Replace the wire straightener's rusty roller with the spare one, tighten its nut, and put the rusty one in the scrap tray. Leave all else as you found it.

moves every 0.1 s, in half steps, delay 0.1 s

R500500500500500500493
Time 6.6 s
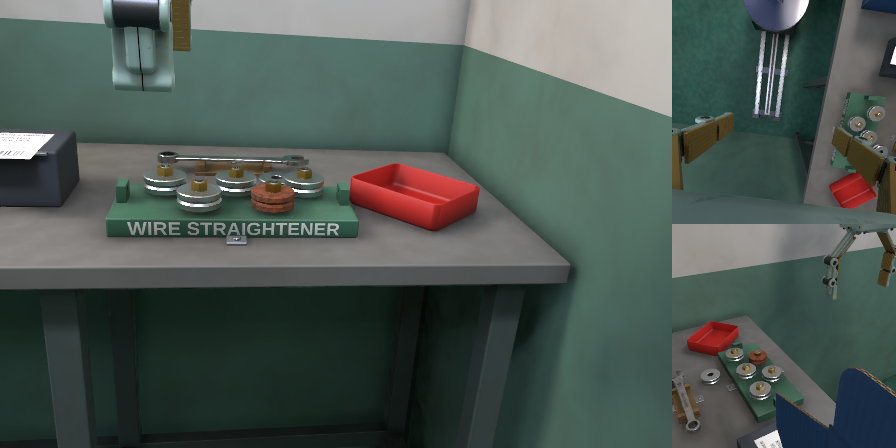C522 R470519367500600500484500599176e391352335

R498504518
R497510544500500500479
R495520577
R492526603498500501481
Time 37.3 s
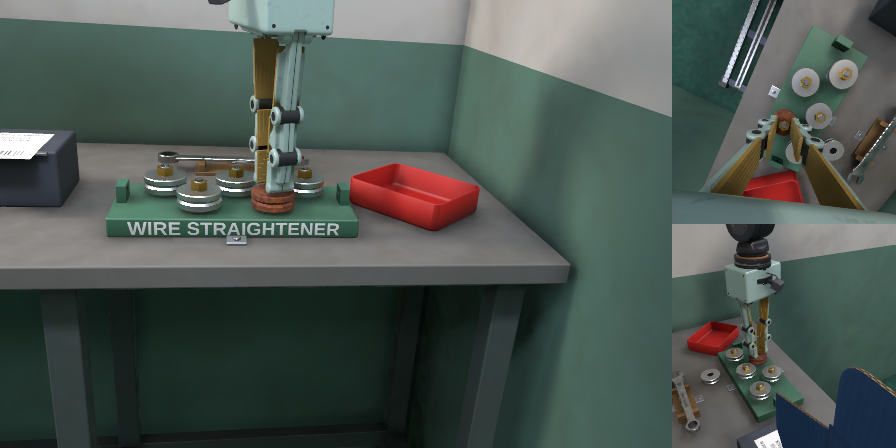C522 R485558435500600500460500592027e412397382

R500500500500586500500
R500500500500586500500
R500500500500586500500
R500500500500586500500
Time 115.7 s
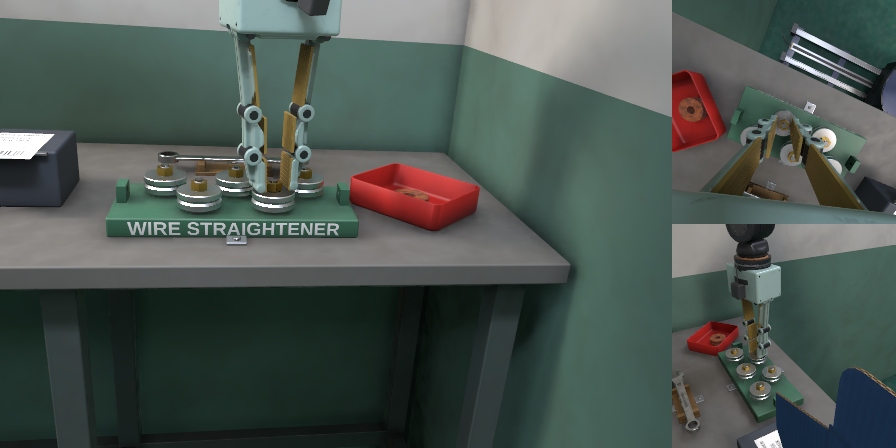C522 R485558435500600500413500451027e413398382

R500500500500414500500
R500500500500414500500
R500500500500414500500
R500500500500432500482
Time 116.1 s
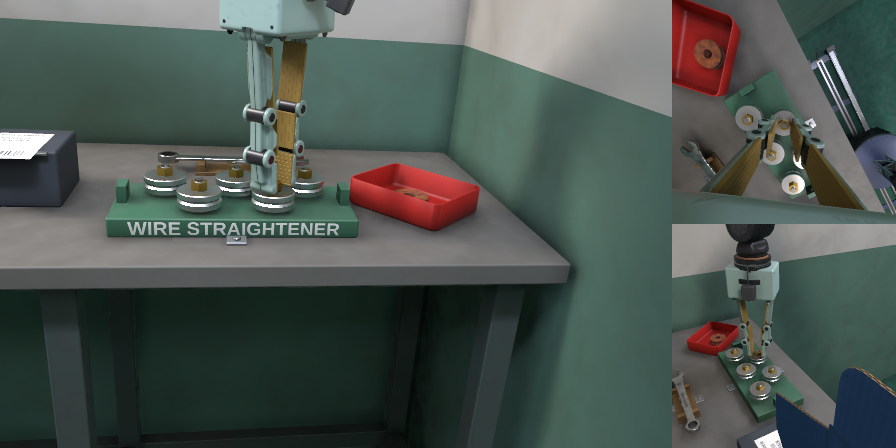C522 R485558435500600500458500409027e413398382

R500500500500466500500
hold
hold
hold
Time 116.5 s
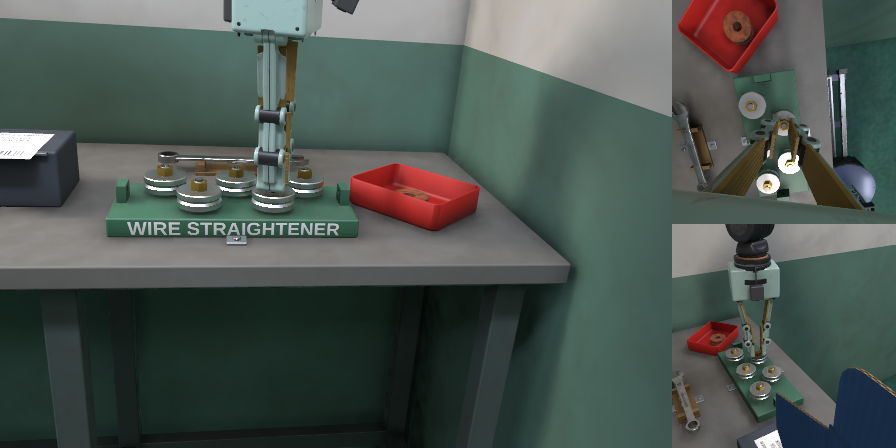C522 R485558435500600500488500401018e413398382

hold
R500500500500518500500
R500500500500552500500
R500500500500576500500
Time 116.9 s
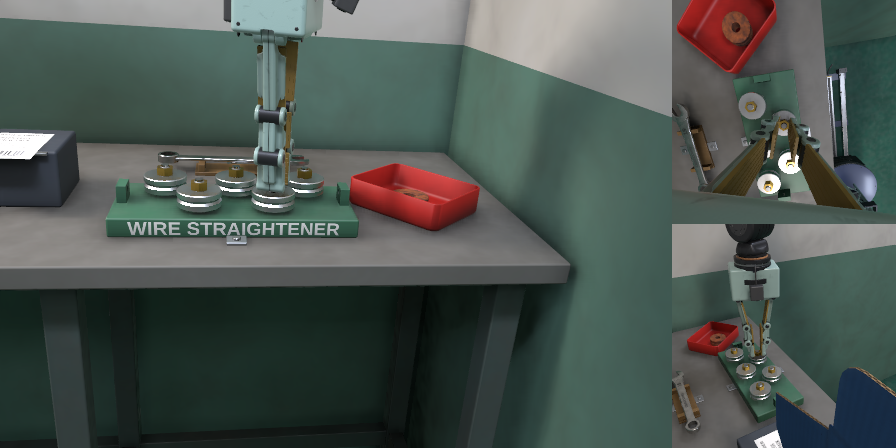C522 R485558435500600500483500401018e413398382

R500500500500584500500
R500500500500584500500
R500500500500584500500
R500500500500584500500
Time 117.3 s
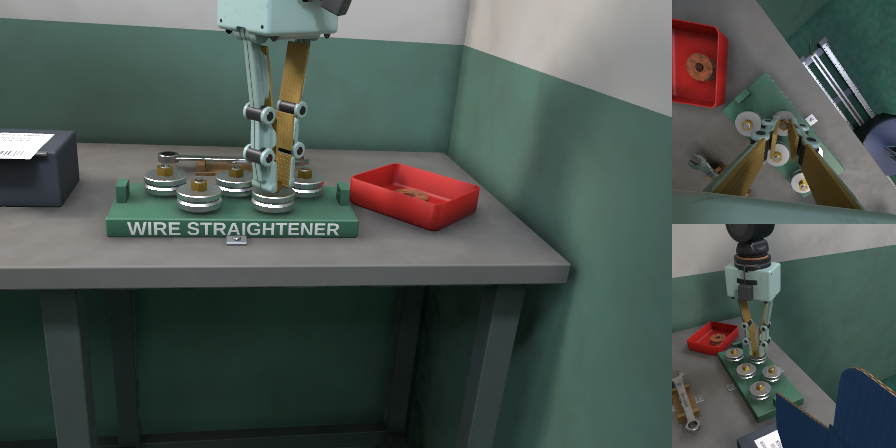C522 R485558435500600500432500426018e413398382

R500500500500586500500
R500500500500586500500
R500500500500584500500
R500500500500584500500
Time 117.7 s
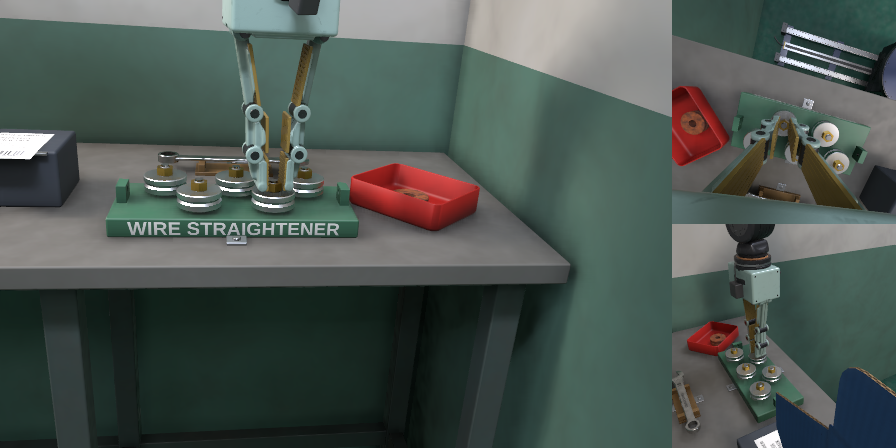C522 R485558435500600500402500479018e413398382

R500500500500584500500
R500500500500584500500
R500500500500584500500
R500500500500584500500
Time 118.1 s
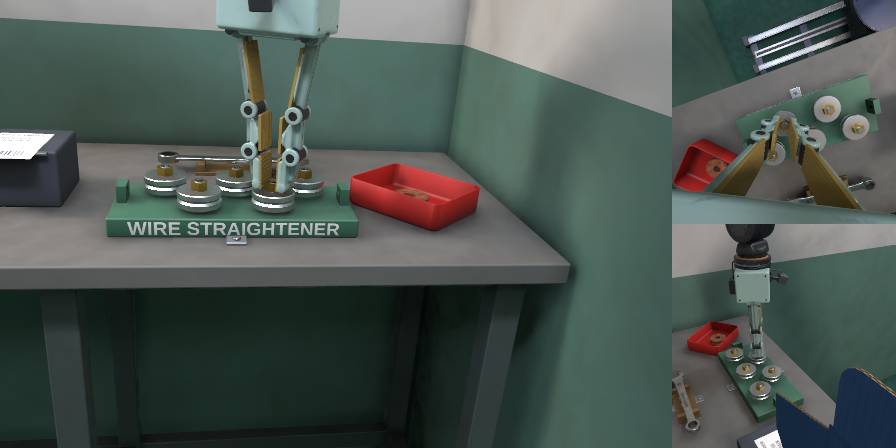C522 R485558435500600500408500538018e413398382

R500500500500586500500
R500500500500586500500
R500500500500586500500
R500500500500584500500
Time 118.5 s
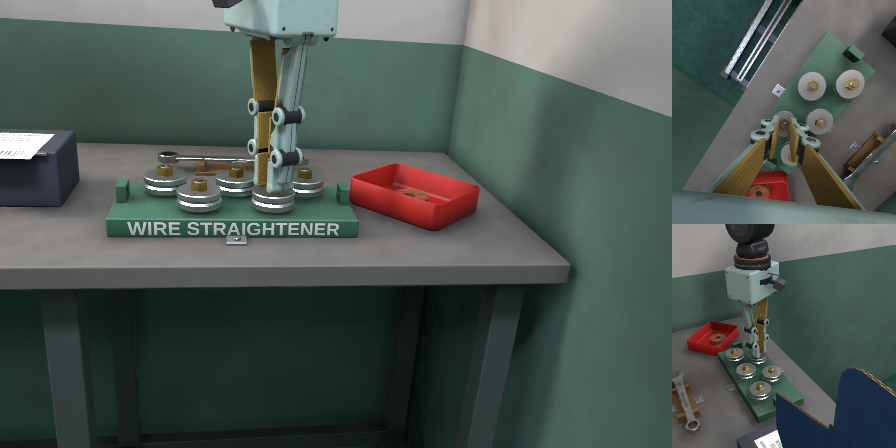C522 R485558435500600500446500584018e413398382

R500500500500584500500
R500500500500584500500
R500500500500560500500
R500500500500528500500
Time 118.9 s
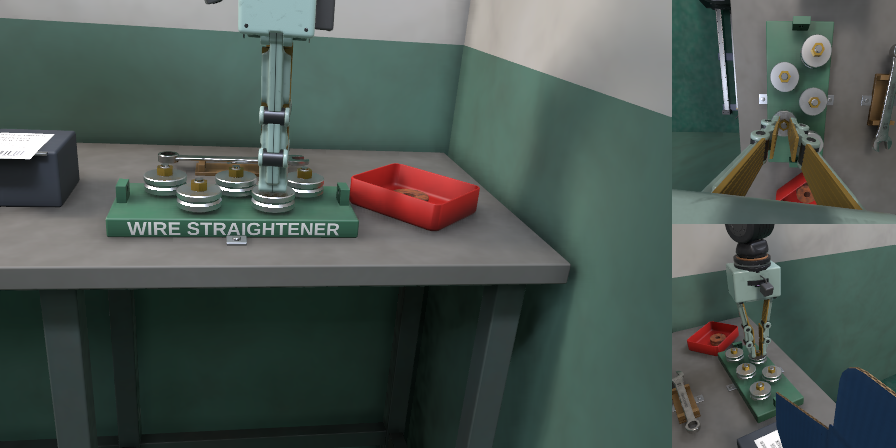C522 R485559435500600500504500600018e413398382

hold
hold
R500500500500520500500
R500500500500542500500
